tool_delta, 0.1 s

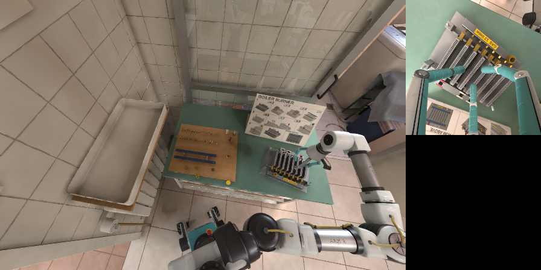R 554 865 303, -3 100 -1, -95 -3 32, 39, tips 0 -26 200, 22 13 200, -23 13 200. Base. Camera 991, -1 86 50, 100 1 0

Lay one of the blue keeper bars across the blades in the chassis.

R511574501500500479499t500500500i500501500m500501500 B500500500
